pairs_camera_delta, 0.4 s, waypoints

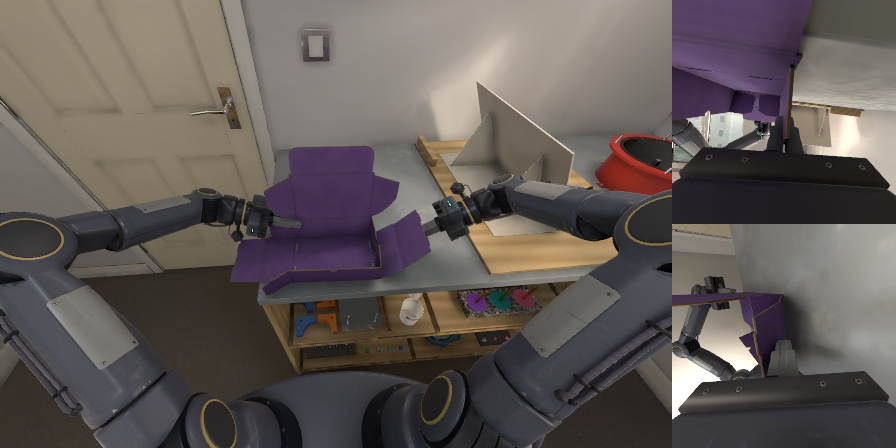R 197 29 635, -83 43 37, 56 51 65, 0. L -107 -4 674, 94 18 29, -8 -72 69, 3. Base. Head -4 48. Camera 560, 0 -67 -74

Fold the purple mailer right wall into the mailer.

R: position x=-5 y=+2 z=-3 rotation rx=-0.2 ry=+0.0 rz=-0.4 | L: position x=+1 y=+3 z=+5 rotation rx=-0.4 ry=-1.1 rz=-0.7 grip=-3 | base forward=+0 left=+0 turn_left=-0.1
